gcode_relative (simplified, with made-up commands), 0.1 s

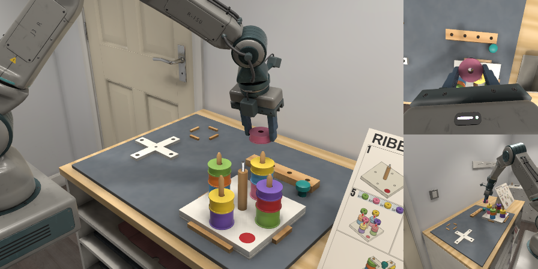R 565 -314 184, 26 3 -97, 17 -98 2, 55. Base. Camera -144 -839 597, 63 65 -43, 71 -71 -3

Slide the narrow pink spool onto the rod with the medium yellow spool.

G91 G1 X-21.3 Y-3.8 Z5.2 A0.2 B0.1 C0.0 S44.8
